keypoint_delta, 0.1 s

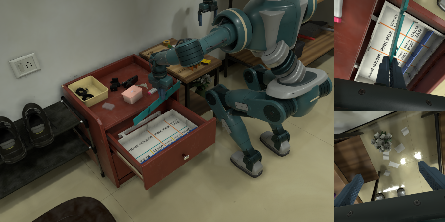R 208 788 1839, 1 100 0, 83 0 55, 110. L -80 864 1160, 0 100 1, 80 0 -61, 4. Base. Camera 1386, -4 64 77, 100 7 0

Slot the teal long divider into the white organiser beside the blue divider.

R500500500 L500549462496500502506500500 B500500500
